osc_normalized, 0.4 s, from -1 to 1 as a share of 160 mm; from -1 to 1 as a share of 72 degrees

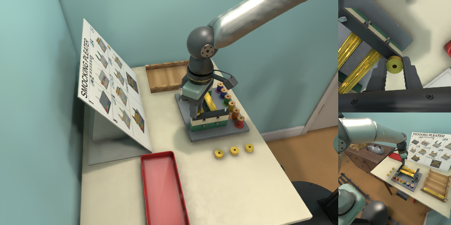R 573 -209 106, 0 0 -100, 68 73 0, 24. Camera 761 275 612, -15 -69 -71, -98 22 -1

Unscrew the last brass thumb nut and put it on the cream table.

[-0.004, 0.004, 0.003, 0.000, 0.004, 0.188, 1.00]
